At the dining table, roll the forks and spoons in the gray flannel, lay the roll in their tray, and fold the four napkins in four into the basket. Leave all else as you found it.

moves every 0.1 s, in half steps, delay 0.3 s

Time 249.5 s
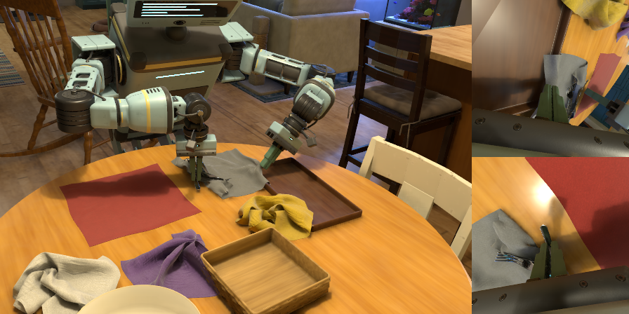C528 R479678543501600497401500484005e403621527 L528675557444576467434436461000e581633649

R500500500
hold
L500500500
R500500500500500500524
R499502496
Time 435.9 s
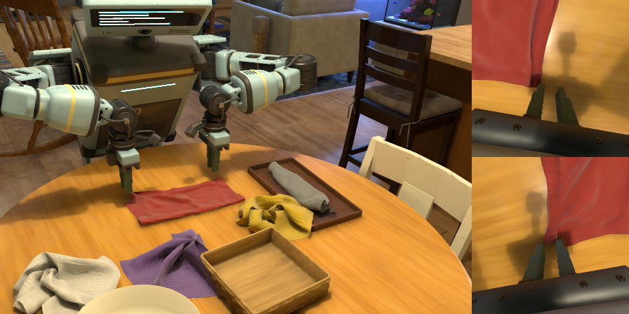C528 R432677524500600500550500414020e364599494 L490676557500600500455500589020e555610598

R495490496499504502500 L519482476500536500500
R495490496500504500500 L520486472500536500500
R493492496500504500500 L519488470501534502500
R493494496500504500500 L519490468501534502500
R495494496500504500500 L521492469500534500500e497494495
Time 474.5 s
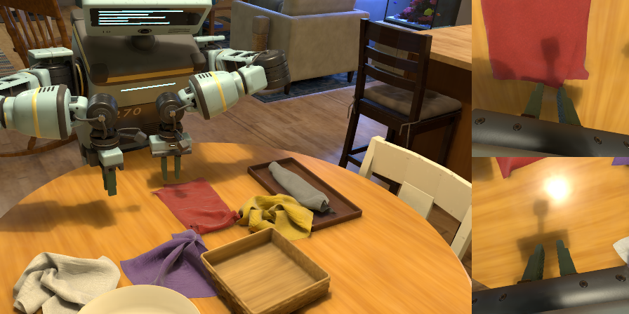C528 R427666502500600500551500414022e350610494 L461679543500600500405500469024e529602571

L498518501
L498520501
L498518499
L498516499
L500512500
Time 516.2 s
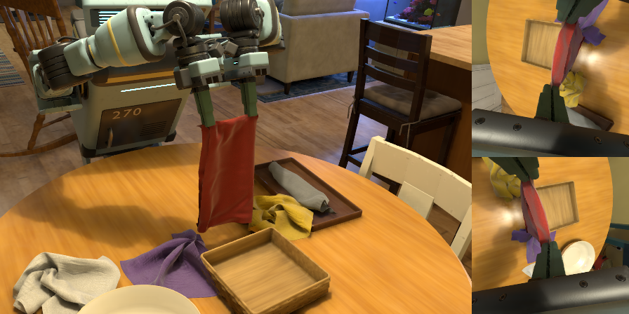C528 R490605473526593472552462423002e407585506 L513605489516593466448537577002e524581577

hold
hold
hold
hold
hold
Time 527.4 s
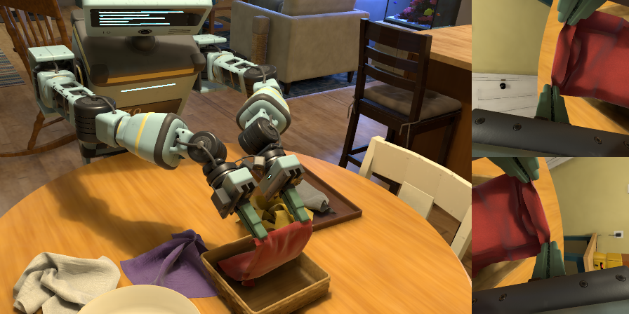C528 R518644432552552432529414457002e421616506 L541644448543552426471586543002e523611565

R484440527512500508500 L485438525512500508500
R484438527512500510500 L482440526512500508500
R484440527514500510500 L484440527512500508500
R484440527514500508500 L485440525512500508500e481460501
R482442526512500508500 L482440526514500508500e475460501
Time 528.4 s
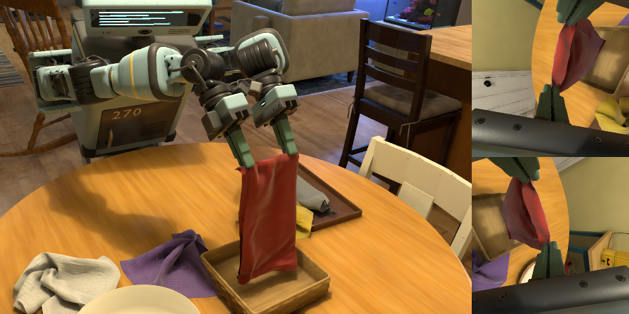C528 R510612445543573446541432439002e422594511 L533612461534573440459568561002e519590569

R459492559520500512500e464480482 L460490561520500512500
R460498560520500512500e459482484 L460498560520500512500
R462514554516500511500e463496477 L464512554516500511500
R469532543512500508500e462510473 L473532544512500510500
R485550523505500504500e468524472 L487550523505500504500
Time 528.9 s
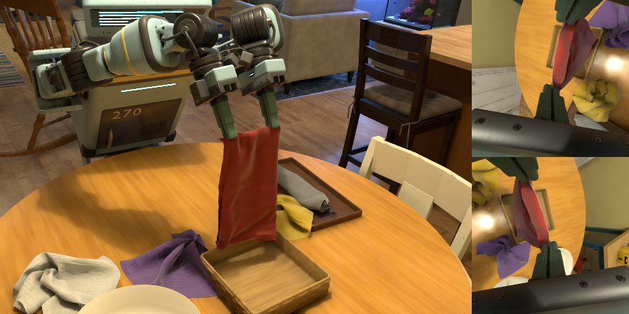C528 R501604459534585459547447430002e416587510 L523605475525585453453553571002e520584572

R499560502498500499500 L500560500499500498500
R517554476491500493500 L517552476491500493500
R529540454488500490500 L529540456486500492500e506520493
R536530446486500490500 L536530446486500492500e494520486
R538528446486500492500 L537528444486500492500e488520482
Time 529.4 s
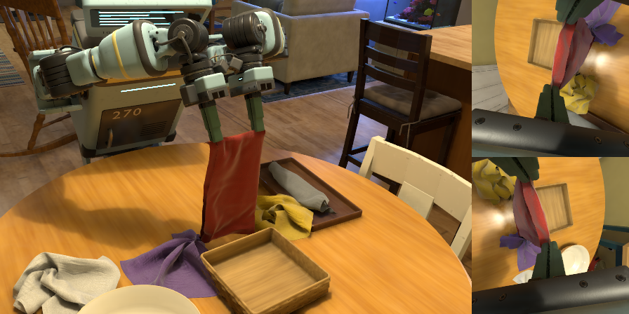C528 R495613468530589465550455426002e407590504 L518613484521589460451545574002e528586576

R536532446484500489500 L534532445484500491500
R535536450482500489500 L533534449482500489500
R530540452481500486500 L532540453481500486500
R531544455479500486500 L529544454479500486500
R529546454479500486500 L529546454477500487500
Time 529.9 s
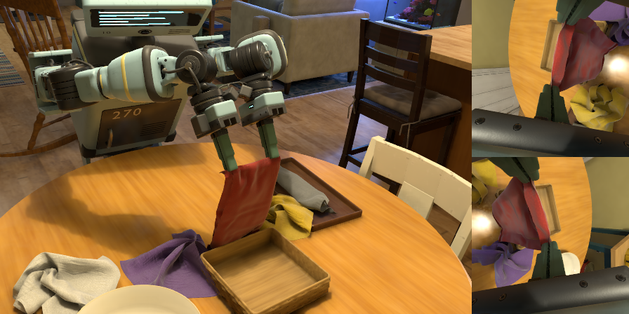C528 R503622456536583456546444431002e412598504 L525622472527583450454556569002e527592573

R531542455479500486500 L530544452477500487500
R532536453477500485500 L532538451477500485500
R532532451475500485500 L532530451477500485500
R530526452477500485500 L531524455479498486500
R528520460481500486500 L528520460481498486500
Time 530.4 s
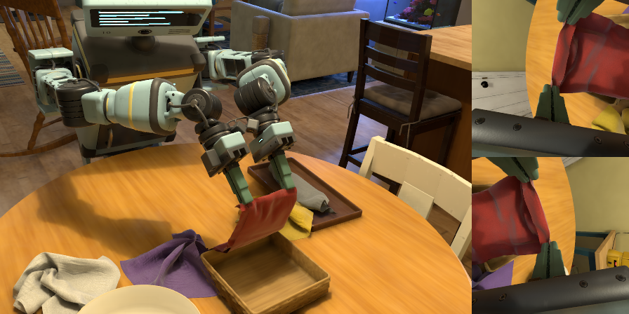C528 R512634443546567442537426444002e415607503 L535634458537567435463575555002e527602570

R521512469486500490500 L521514469486500490500
R515508477490500493500 L514508479490500493500
R508502488 L507502490
L501500496
hold
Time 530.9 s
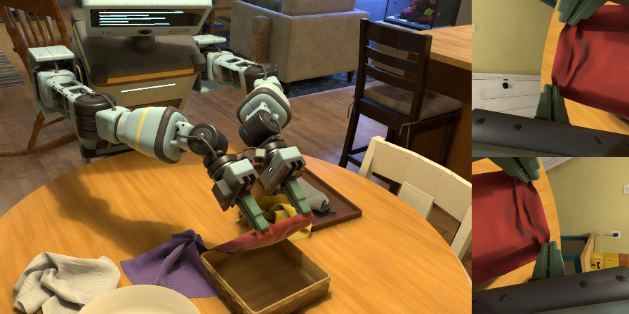C528 R519641432553551432528414458002e423616507 L542641448544551426472586542002e523611565

hold
hold
hold
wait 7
R502492499497500497500 L501492498496500499500
R503482497493500496500 L504482495493500496500e499488502
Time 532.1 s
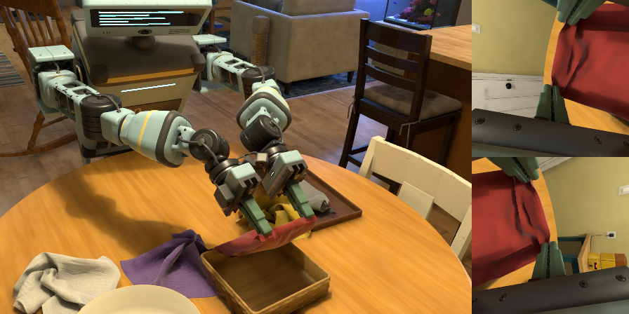C528 R520641430554547430526412461002e424617508 L543641445545547424474588539002e521612564

R504474495491500493500 L506474493491500493500
R504470493490500493500e500486500 L504468493490500493500
R507468491490500493500e503484505 L504468493490500493500
R506468493490500493500 L504470493490500493500
R504476493491500493500 L504476493491500495500
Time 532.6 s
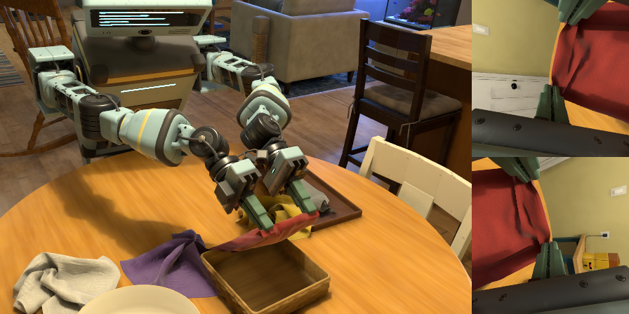C528 R521637429555542428523409465002e424616508 L544637444546542422477591535002e521610564

R504476493491500495500 L504474493491500495500
R504482495495500496500 L504480495493500496500
R503486497497500497500 L503486497495500496500
hold
R500496500498500499500
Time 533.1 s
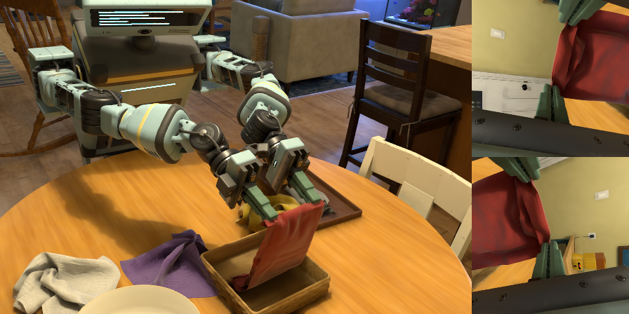C528 R522630427557532425518405473002e424614509 L545630443548533419482594527002e521609564

hold
hold
hold
hold
hold
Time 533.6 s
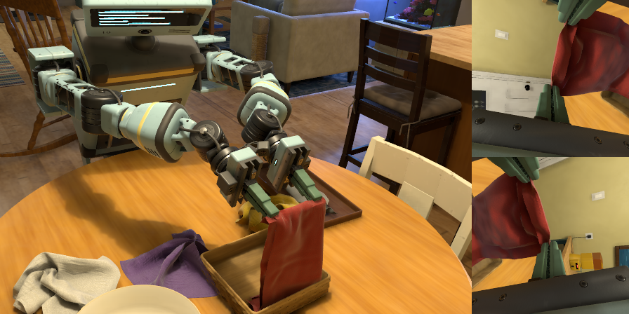C528 R522629427558531424517405475002e425613509 L545629442549531418483595526002e521609564

hold
hold
hold
hold
hold
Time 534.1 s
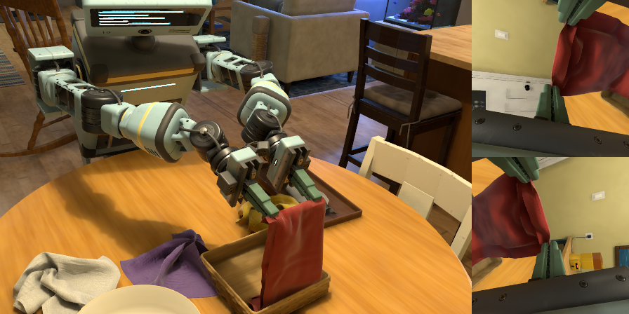C528 R522629427558531424517405475002e425613509 L545629442549531418483595526002e521609564

R499488502502500501500 L499486502502500501500
R496472505504500501500 L496472505504500501500
R492458512505500504500 L492458512505500504500
R489456516509500507500 L489456516509500507500
R486460519512500508500 L488460521512500510500
R482470526516500511500 L482470526518500511500
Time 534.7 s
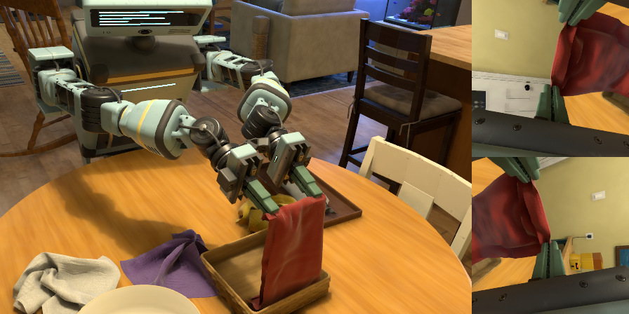C528 R522626427557532425518405473002e424612509 L545626443548532419482595527002e521607565

R479478531519500514500 L479478531520500512500
R476484535523500515500 L476482535521500514500
R477488539523500515500 L475490537523500515500
R477494539523500515500 L473494538523502515500
R473498538523500515500 L473498538523502515500e500474508
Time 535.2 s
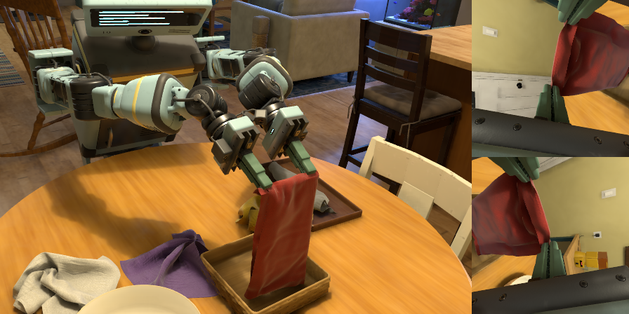C528 R518617433554546429526411462002e420603507 L541617449545546424474589538002e522599567

R475500537523500515500 L477500537523500515500
R475500537520500516500 L475500537523500515500
R478502535521500514500 L475502537521500514500
R479504531519500514500 L481500532518500511500
R482502526516500511500 L484502527516500511500
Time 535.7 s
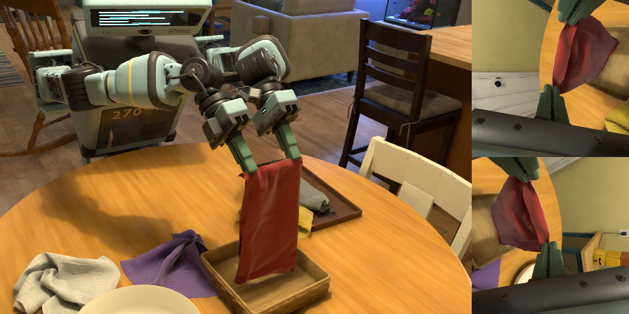C528 R511615443546566441537425445002e418598507 L534615459537566435463575555002e523593570

R486502521512500508500 L486504521512500508500
R490502514509500507500 L489502516509500505500
R493502509505500504500 L495500509505500504500
R499500504
hold
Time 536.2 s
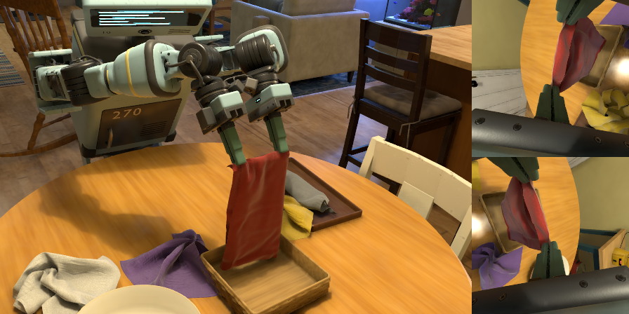C528 R506615451539579452544439434002e418595508 L529615467529579446456561566002e522591570

hold
hold
hold
hold
hold
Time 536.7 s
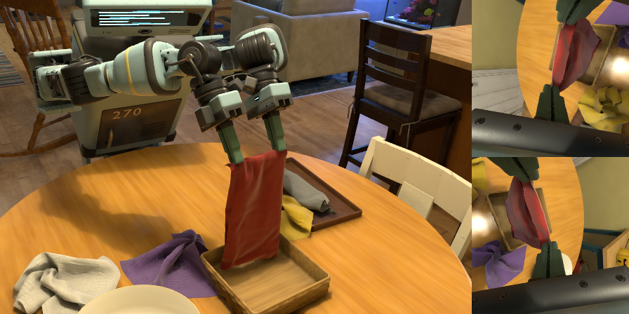C528 R505615452537581454545441433002e418595508 L528615468528581448455559567002e522590570

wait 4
R497498503502498501500 L496500505502498501500
R493498509503496503500 L490498514504496501500
R490496512505494504500 L486496521505492504500
R492498514507492504500 L483496522507490506500
R495502511507490506500 L489502518507490506500
R496508505505490505500 L493508510505490504500
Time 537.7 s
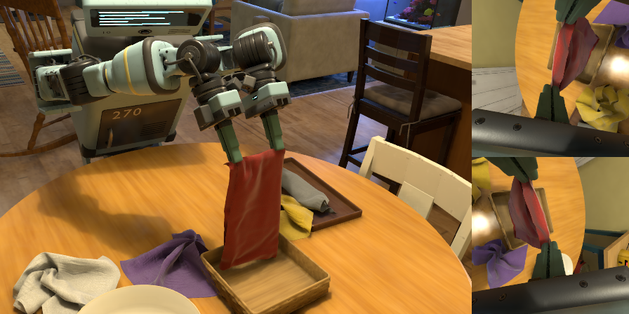C528 R504615453537582456547443433002e417595508 L527615470529582450453558567002e522590571

R502516499500494500500e491502493 L500518500502494501500
R507522490495498496500 L507522490497498497500
R509522484491502493500 L511522482491502493500
R512518480490504491500 L514518479490504491500
R514512481490504491500 L517514476490506491500
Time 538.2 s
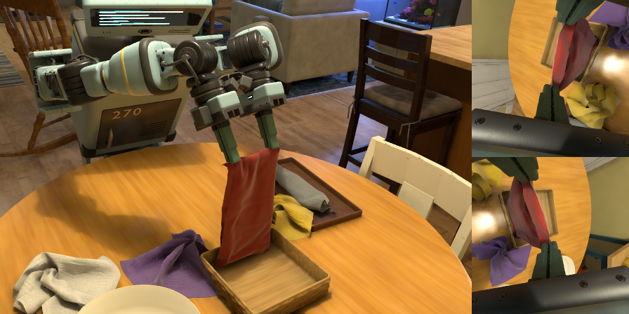C528 R504617455538584461553446435002e416595507 L525617472530584455447554565002e522589571

R514512481490504491500 L515510475490506493500
R514514481490504493500 L517512478488504492500
R512514480490504493500 L517514478490504493500
R511516482491504493500 L515518477491504493500
R511518482491504493500 L512518479491504493500e501508496
